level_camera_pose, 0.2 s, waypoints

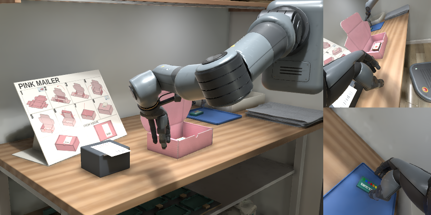R 182 434 1914, 1 100 0, -79 1 61, 50, tips 17 13 123, 27 79 125, 6 80 124, -16 80 121. L 14 378 1142, 18 98 -1, -8 0 -100, 31, tips 17 -23 124, 26 -71 125, 6 -71 125, -15 -71 121. Base. Camera 1292, 0 23 97, 100 -1 0
R546608728501600500421501561050t500500500i500500500m500500500r500500500 L503595535518598499492500400031t500500500i500500500m500500500r500500500 B500500500

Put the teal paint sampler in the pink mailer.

R545612726501600500420501561050i500499500
